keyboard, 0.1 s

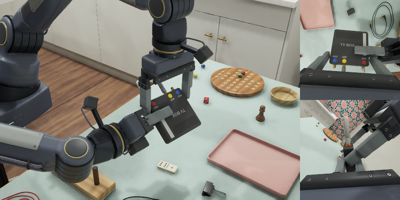R 28 447 615, 75 2 66, 42 -78 -46, 20. L 37 429 639, -1 100 -2, -76 -2 -65, 110. Camera 606, 0 55 83, 100 0 0

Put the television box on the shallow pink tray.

R> x20 L> d1 x40
